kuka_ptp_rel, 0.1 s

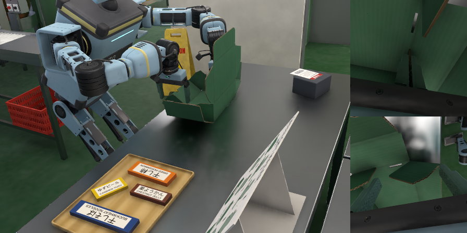R joints 117 39 -86 110 90 -87 -17, 475 -133 89, 0 11 -99, -100 2 0, 107. L joints 117 27 -92 87 84 -84 60, 571 123 49, 6 0 -100, 2 100 0, 2. Torso joints 364. Base. Camera 1111 -1265 710, -43 76 -48, 89 45 -8

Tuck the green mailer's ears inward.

R: PTP_REL {A1 -0.03, A2 -0.06, A3 -0.01, A4 -0.13, A5 -0.03, A6 0.02, A7 -0.07}
L: GRIP(0.2)
